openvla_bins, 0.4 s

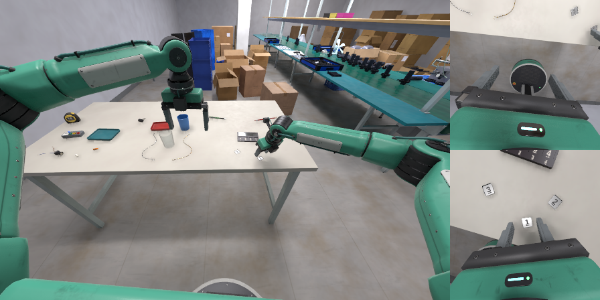R 185 12 761, -16 48 86, 89 -30 34, 50. L -124 -82 512, 0 75 67, 100 4 -5, 110. Camera 564, 0 -75 -67

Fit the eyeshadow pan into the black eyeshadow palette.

129 133 135 128 128 128 76 128 128 128 128 128 128 255
